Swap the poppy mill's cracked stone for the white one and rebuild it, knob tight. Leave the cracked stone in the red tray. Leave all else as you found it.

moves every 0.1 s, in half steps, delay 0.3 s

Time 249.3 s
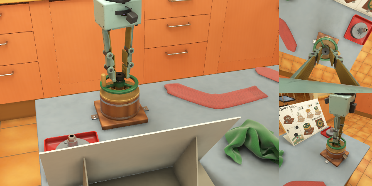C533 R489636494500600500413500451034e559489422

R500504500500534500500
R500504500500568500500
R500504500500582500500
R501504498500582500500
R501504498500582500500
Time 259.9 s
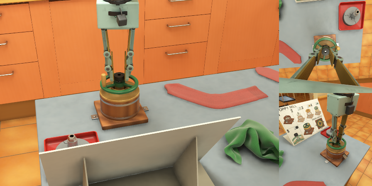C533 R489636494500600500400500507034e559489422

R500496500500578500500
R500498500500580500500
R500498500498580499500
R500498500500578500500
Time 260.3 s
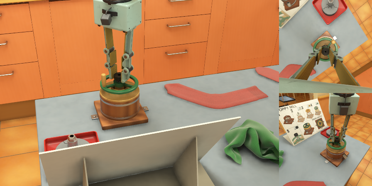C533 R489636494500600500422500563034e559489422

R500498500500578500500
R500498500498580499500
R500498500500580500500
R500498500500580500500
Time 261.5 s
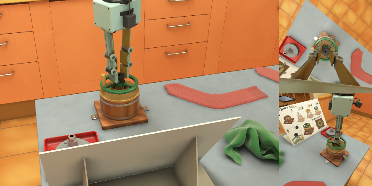C533 R489636494500600500579500561034e559489422

R500496500500578500500
R500496500500580500500
R501496498500580500500
R500496500500578500500
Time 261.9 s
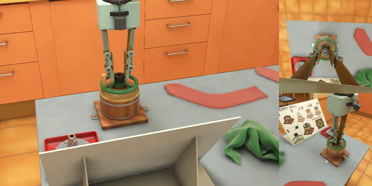C533 R489637494500600500600500505034e559489422

R500496500500580500500
R500496500500580500500
R498496499500580500500
R498496499500578500500
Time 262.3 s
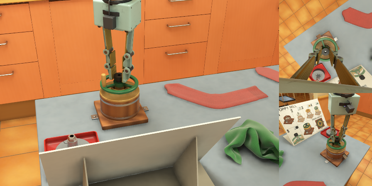C533 R489637494500600500585500447034e559489422

R500496500500578500500
R500496500499578502500
R500496500500580500500
R498496499500580500500
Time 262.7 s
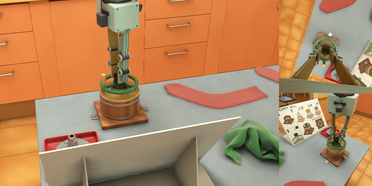C533 R489637494500600500540500408034e559489422

R498496499500580500500
R500496500499578502500
R500496500499558502500
R500496500500526500500
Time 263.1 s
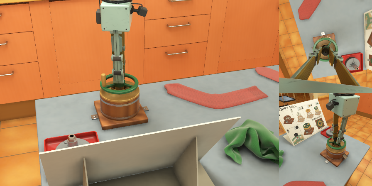C533 R489637494500600500480500402034e558489422

hold
hold
R500496500499500502510
R498496499500500500508
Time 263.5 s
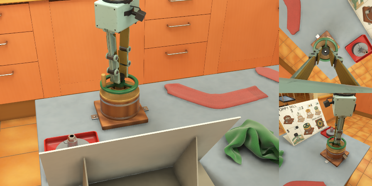C533 R489637494500600500449500414034e559489422

hold
R500496500
R502500501499492502500
R500504500499462502500
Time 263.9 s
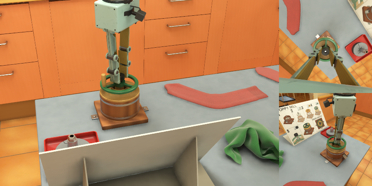C533 R489637494500600500449500414042e558489422

R501502498500434500500
R501500498500422500500
R500500500500420500500
R502500501500420500500
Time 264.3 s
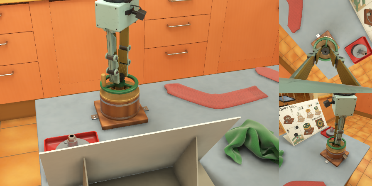C533 R489636494500600500466500406042e559489422

R500500500500420500500
R500500500500420500500
R500500500500420500500
R500500500500420500500
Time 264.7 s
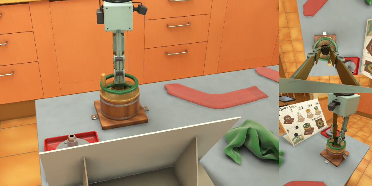C533 R489636494500600500526500403042e559489422

R500500500500420500500
R500500500500420500500
R500500500500420500500
R500500500500420500500
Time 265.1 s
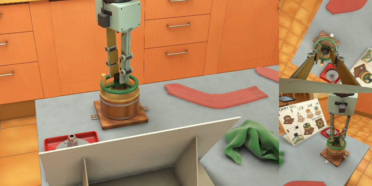C533 R489636494500600500576500436042e559489422

R500500500500420500500
R500500500500420500500
R500500500500422500500
R500500500500422500500
